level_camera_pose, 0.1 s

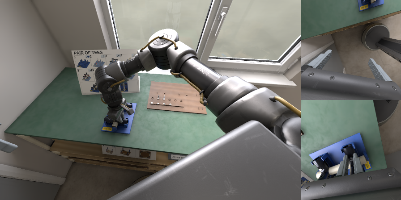R -161 577 338, 0 100 0, -28 0 -96, 15. L -420 321 135, 0 100 0, 82 0 -57, 110. Base. Camera 655, 0 77 63, 100 0 0
R460644335500600500472500404015 L395580284500600500582500443110 B500500500

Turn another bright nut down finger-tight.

R460644335500600500524500403024
